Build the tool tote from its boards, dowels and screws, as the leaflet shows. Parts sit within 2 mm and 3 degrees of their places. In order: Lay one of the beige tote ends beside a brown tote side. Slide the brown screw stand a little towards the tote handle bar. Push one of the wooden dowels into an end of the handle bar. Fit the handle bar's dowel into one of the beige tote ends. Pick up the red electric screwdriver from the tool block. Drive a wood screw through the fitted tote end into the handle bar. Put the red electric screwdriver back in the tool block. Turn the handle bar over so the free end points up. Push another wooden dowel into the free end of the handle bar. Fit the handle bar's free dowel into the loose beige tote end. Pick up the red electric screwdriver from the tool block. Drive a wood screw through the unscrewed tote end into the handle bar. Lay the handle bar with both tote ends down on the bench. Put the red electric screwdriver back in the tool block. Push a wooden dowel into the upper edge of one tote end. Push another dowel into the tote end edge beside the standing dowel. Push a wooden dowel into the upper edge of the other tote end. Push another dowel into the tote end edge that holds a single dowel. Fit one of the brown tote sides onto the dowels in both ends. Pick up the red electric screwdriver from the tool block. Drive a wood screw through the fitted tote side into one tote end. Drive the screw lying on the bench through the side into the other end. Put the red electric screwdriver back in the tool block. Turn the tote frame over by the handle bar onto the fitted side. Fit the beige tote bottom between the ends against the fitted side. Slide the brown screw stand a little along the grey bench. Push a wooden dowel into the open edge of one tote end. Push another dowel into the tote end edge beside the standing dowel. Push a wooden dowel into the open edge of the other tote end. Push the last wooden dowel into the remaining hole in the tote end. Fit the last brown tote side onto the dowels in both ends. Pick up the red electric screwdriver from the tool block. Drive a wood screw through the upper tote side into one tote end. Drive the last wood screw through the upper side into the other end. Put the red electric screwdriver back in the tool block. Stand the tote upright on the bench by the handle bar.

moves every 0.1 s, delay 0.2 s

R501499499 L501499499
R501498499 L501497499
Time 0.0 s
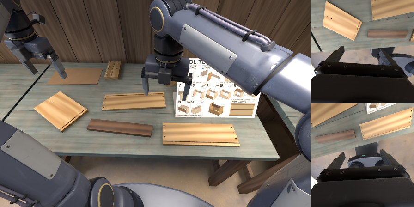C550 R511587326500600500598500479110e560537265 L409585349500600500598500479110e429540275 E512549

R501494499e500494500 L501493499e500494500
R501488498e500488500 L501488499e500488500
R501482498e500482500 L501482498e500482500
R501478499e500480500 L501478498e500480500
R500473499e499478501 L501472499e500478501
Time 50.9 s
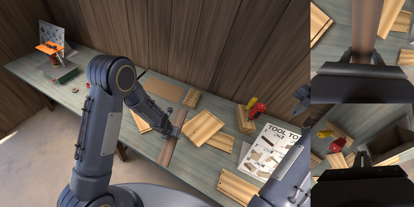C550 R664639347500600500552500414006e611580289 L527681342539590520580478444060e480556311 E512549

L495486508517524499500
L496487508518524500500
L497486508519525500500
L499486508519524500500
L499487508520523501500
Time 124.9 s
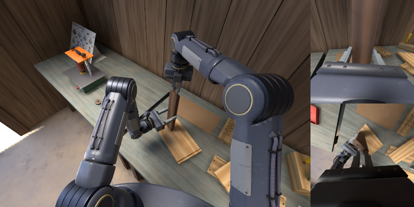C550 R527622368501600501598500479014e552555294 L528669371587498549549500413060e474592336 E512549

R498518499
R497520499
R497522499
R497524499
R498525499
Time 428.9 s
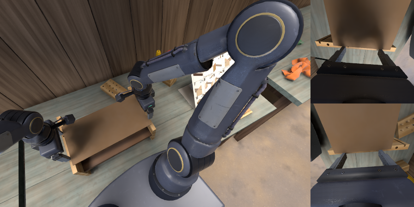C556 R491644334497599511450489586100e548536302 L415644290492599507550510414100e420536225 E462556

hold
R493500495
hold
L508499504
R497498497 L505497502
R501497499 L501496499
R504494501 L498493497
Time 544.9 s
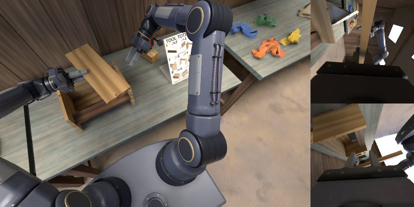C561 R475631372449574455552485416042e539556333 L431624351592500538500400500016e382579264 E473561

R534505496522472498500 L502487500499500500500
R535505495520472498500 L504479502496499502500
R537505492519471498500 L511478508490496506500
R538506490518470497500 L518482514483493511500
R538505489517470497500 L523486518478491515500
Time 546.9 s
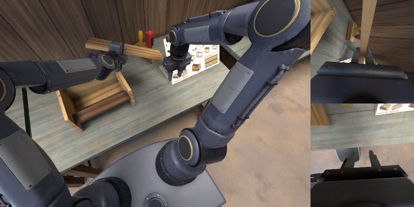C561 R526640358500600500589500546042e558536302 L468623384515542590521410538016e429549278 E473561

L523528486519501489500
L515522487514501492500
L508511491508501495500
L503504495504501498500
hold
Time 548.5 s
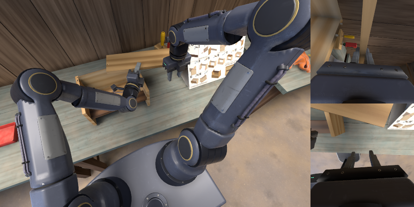C561 R526640358501600499589500546042e555536304 L483640378518500598500400500016e422581298 E473561

B517516549
B512511534
B506506517
hold
hold
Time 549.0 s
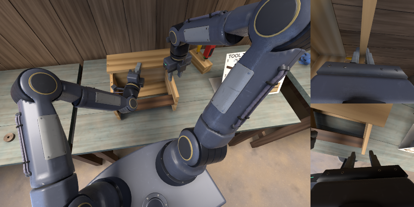C561 R527640357501600499589500546042e559536301 L484640378518500598500400500016e426581299 E473561

hold
hold
hold
hold
L500498498502500500500
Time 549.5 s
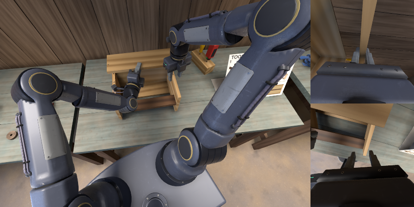C561 R526640358500600499589500546042e558536302 L484640378518500598500400500016e425581299 E473561

hold
L499498499
hold
L500503498
L501514497
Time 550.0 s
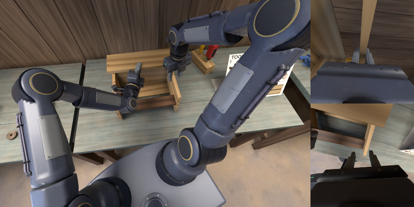C561 R526640358500600499589500546042e558536302 L483640378518499598500400499016e425581299 E473561

L501524498
L500527498
R500500502500500500488 L501526498500500500500
R500501512 L500521498
R500503523500500500472 L500514499
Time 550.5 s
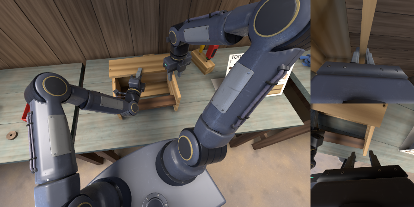C561 R526640358500600499589500546042e558536302 L484650378518500598500400500016e426589302 E473561

R500505534 L499507499
R500506539501500500487
R501506536
R501505532501500500495
R501504533
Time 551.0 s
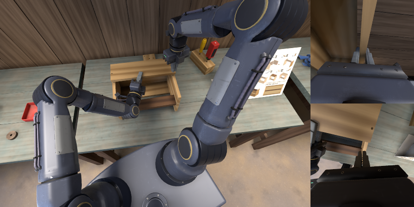C561 R527643375500600499589500546002e554542315 L484656378518500598500400500016e427595304 E473561

R500504531
R500504525
R500502515
hold
hold
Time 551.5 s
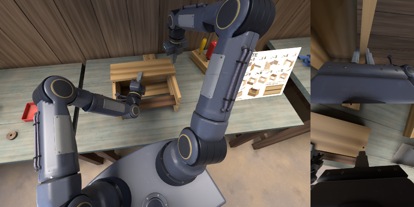C561 R527646389500600499589500546000e552549324 L484656378518500598500400500016e427595304 E473561

hold
hold
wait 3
R499498499 L499497498
hold
hold
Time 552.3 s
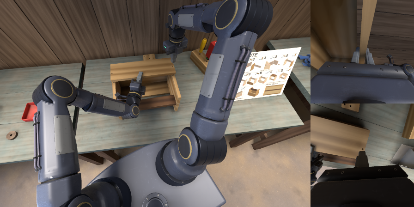C561 R527646390500600500589500546000e551550325 L484656378518500598500400500016e427594304 E473561

hold
L499502499502500499500
L499506498502499499500
L499506498
L500504498
L500503499
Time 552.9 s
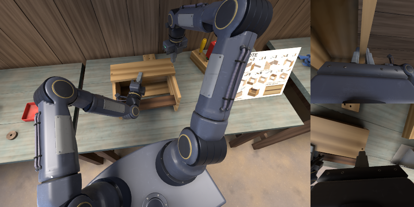C561 R527646390500600500589500546000e551550325 L484658378517499598500400499016e428597304 E473561

L500503499
hold
hold
hold
hold
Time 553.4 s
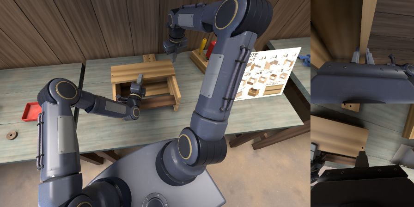C561 R527646390500600500589500546000e551550325 L484660378517499598500400499016e428598305 E473561

hold
L499500499500500499518
hold
hold
R499499499
L500499498500500500500
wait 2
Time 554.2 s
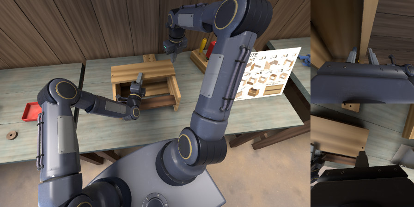C561 R527646390500600500589500546000e551550325 L484660378517500598499400500034e428598305 E473561

hold
R500506498 L498499487
R500512498 L495499475
R500515499 L493499468
R500513499 L493497468500500501497
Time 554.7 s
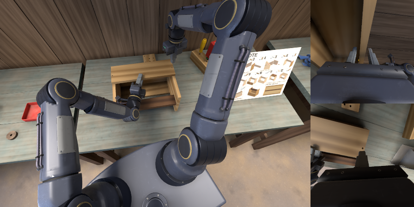C561 R527648390500600500589500546000e551550326 L483660373518500598500400500034e427598304 E473561

R500508498 L493491475497500505500
L492484485493501509500e497464490
L491480495490501513500
L491480501489501514494
L491481504488502514500
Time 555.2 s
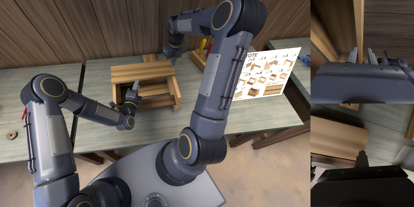C561 R527652390500600500589500546000e551552328 L479655363518511598512401509031e424584300 E473561

L490483505488503514496
L489486505488503514500
L489490504489504513497
R500499499 L489491504489504513500
L488493504489504513497
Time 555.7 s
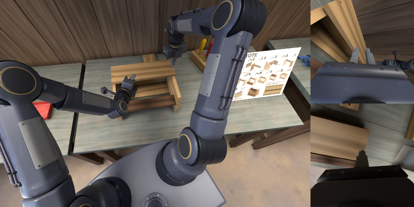C561 R527652390500600500589500546000e551552328 L474647366517536592537411528018e425562288 E473561

L488495505488505513500
L487496505488506513496
L487497505487507512500
L486499504487508512500
L487500504488508512500
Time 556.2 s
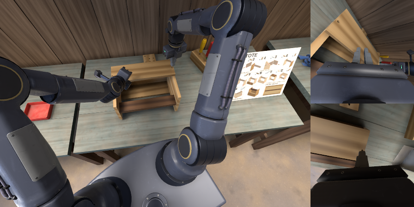C561 R527652390500600500589500546000e551552328 L467645369514559580560431540011e433550279 E473561

L488502504488508511497
L488502504488508510500
L488502503489508510494
L488502503488509510500
L488504502488509509500
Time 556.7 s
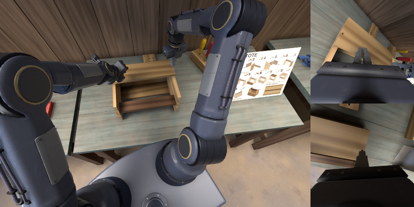C561 R527652390500600500589500546000e551552328 L461646372512577563578453542000e449547278 E473561

L486504503488510509500
L486504503487511509500
L487504503487511509500
L488504503487511508500
L488503503487511507500
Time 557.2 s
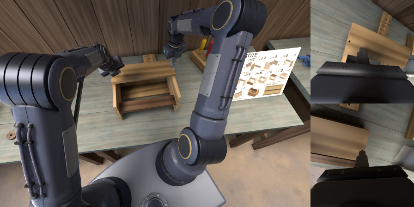C561 R527652390500600500589500546000e551552328 L454648374508591541591477533000e455553284 E473561

L488503502488510506500
L489502501488511505500
L490501501487511504500
L490500501486513504500
L490500501486513504500
